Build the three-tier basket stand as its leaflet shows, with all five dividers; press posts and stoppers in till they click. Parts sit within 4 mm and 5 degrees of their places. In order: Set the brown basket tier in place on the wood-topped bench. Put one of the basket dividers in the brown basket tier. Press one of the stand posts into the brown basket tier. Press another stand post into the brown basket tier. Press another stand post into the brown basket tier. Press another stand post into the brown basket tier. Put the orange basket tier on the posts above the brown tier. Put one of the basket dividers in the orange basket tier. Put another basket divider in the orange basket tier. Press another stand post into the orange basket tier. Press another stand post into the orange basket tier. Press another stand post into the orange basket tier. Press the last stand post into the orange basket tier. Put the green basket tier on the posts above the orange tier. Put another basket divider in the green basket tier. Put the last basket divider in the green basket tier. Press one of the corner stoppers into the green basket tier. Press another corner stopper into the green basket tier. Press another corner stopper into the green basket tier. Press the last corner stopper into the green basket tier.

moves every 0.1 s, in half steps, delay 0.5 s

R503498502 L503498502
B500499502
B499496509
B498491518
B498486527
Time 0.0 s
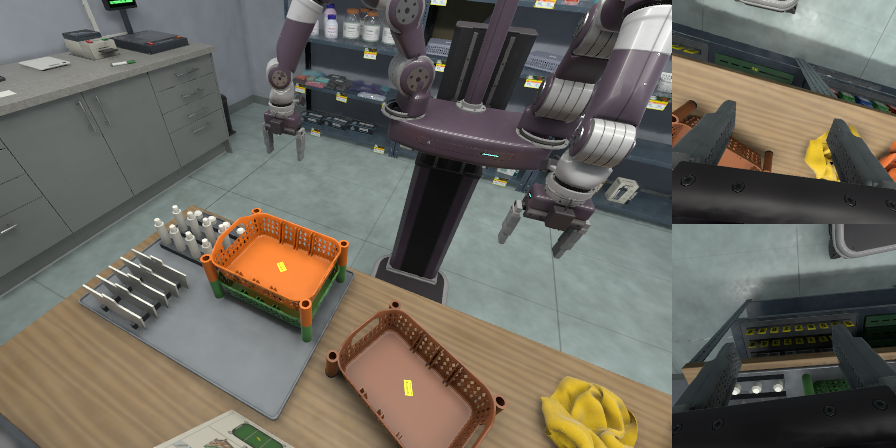C543 R463618455501600500594499466094e500502462 L601607354501600500594500465094e620496395

B498482536
B497478544
B497474551
B497470558
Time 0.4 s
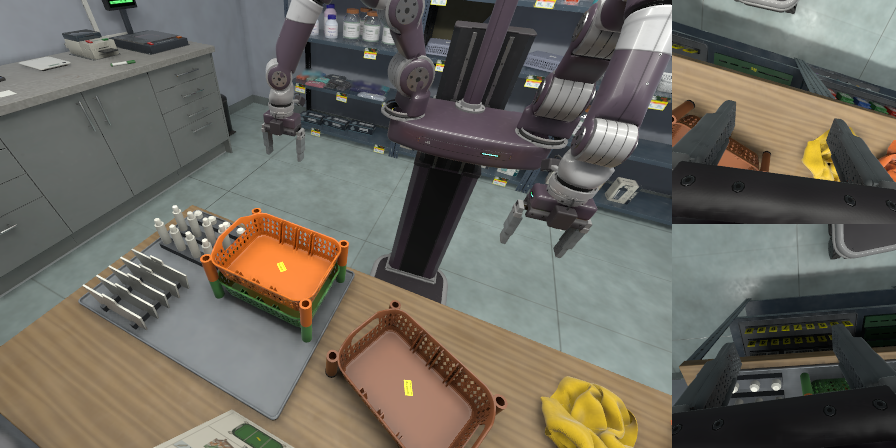C543 R463618453501600500594499467094e500502461 L602607355501600500594500467094e620496396

B497468564
B496465569
B496462575
B496461577
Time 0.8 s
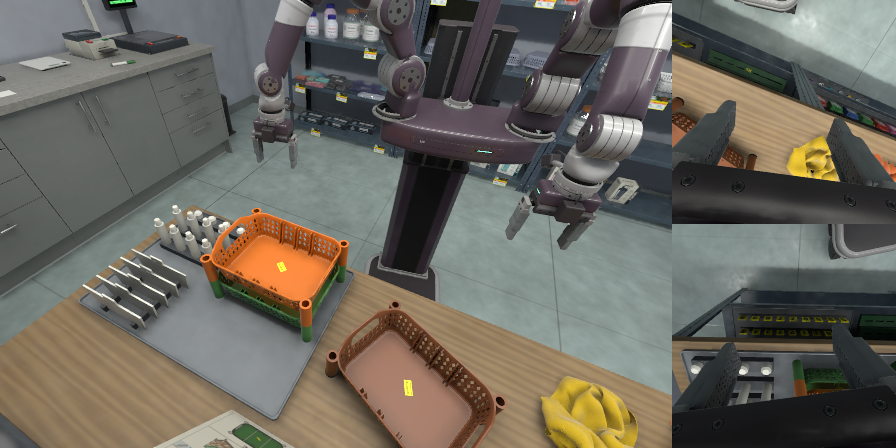C543 R458618441501600500598499479094e494502454 L608607360500600500598500478094e621496402

B496460580
R500498500 L500500500 B496460580
B496459581
B496459581
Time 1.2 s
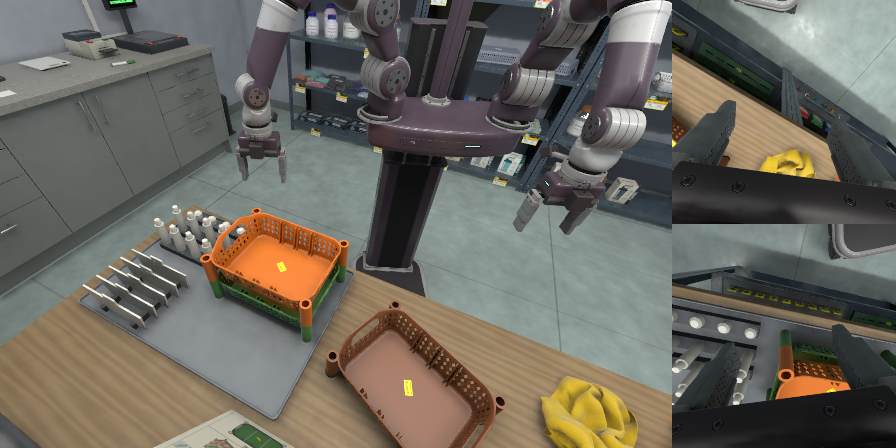C543 R452618419501600501600499498094e486502439 L616607370500600501600500498094e620496413

B497460579
B497463574
B496465571
B496467566
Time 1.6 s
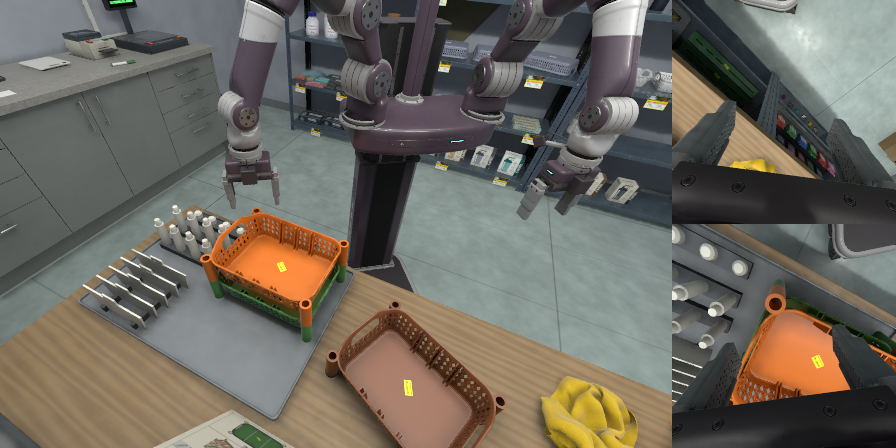C543 R452618392501600501597499523094e480502420 L622607383500600501598500522094e616496426

B497468562
B497472555
B497476548
B497481538
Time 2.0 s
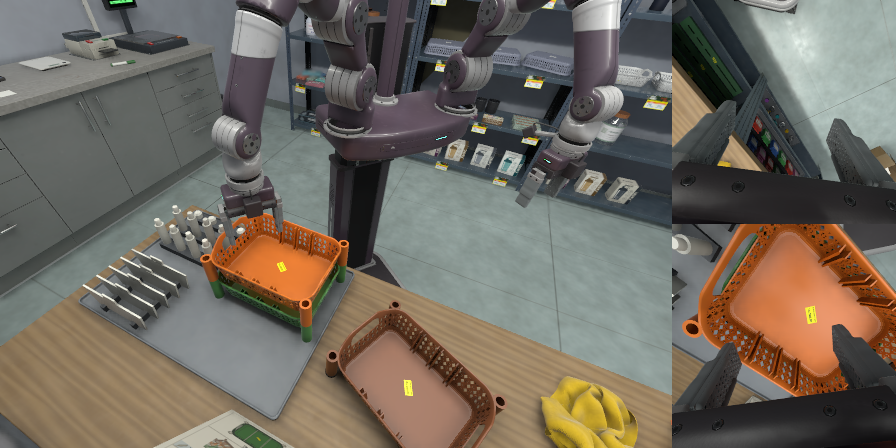C543 R458618366501600501589499545094e479502399 L626607397500600501590499544094e610496438

B498485530
B499489522
B499494513
hold
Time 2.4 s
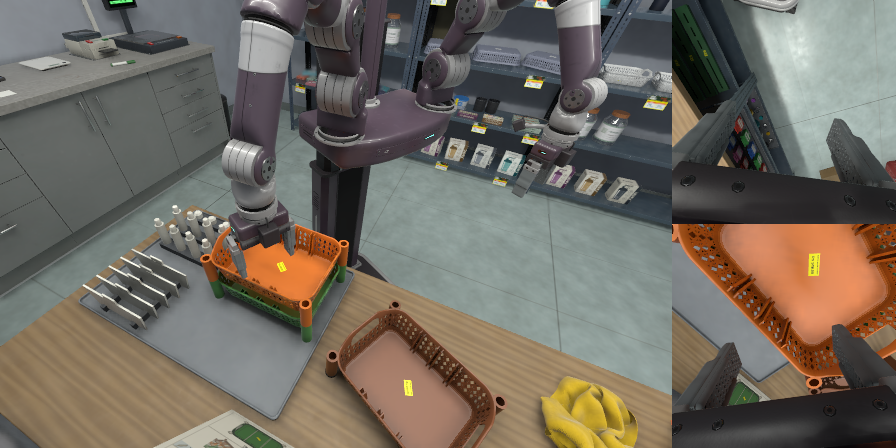C543 R468618345500600501579499562094e482502381 L626607409500600501579499561094e602496447

hold
R502484504
R512474500
R539474493498500503500
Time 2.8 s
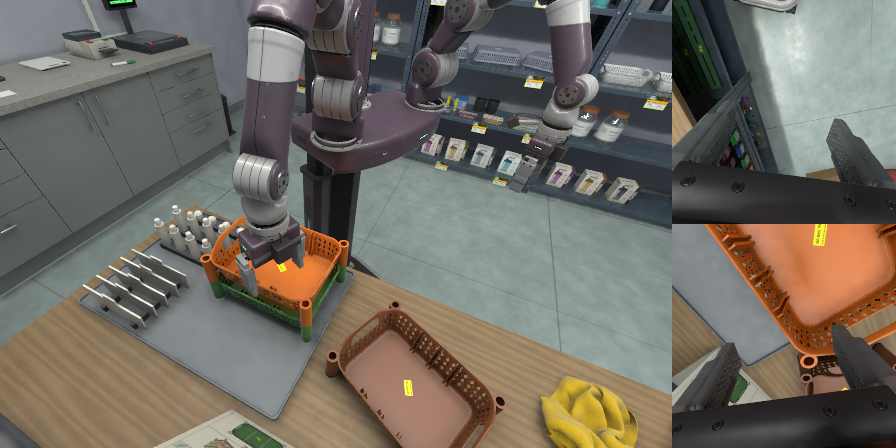C543 R472618339500600501574499567094e484502376 L626607414500600501575500566094e599496449

R571480486495502504500
R598492479494502506500
R618506472491502507462
R626520472490504508500
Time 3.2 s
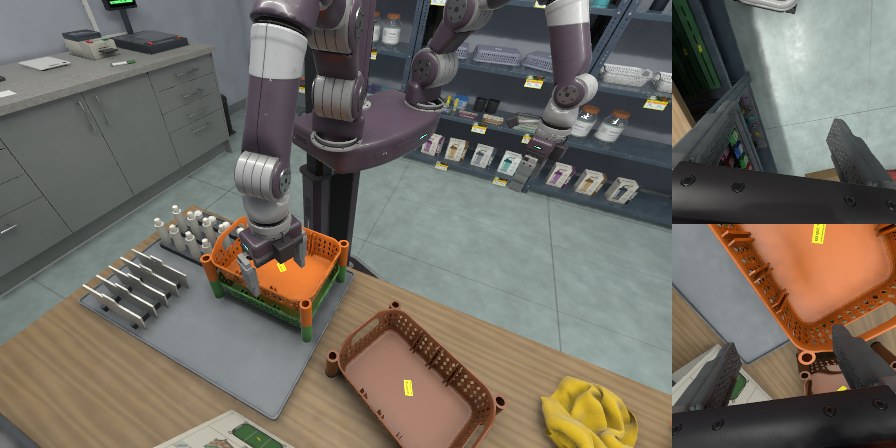C543 R473616339500600501574499567094e485501376 L626607414500600501575500567094e599496450

R626526472490504508500
R626528472489502507500
R625530473489502507500
R623534472490504508500
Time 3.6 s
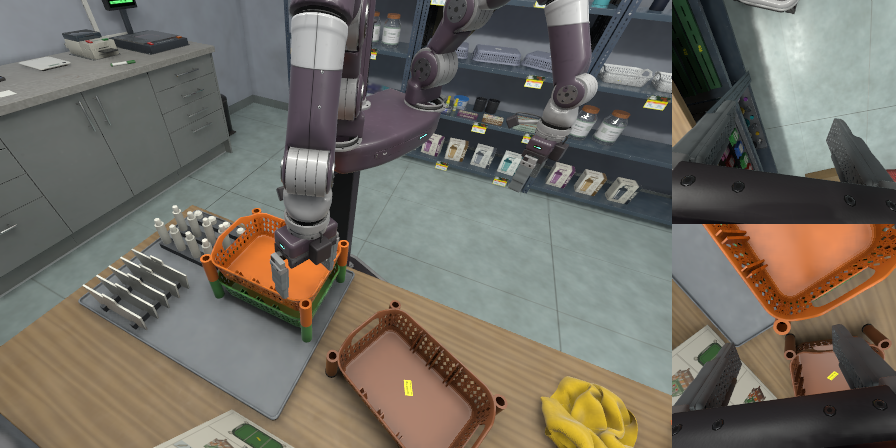C543 R490613334495600498575505566094e494499377 L626607414500600501575499567094e598496450

R623538472490504508500
R620542473491502507500
R615548475491502507500
R596554480492500505500
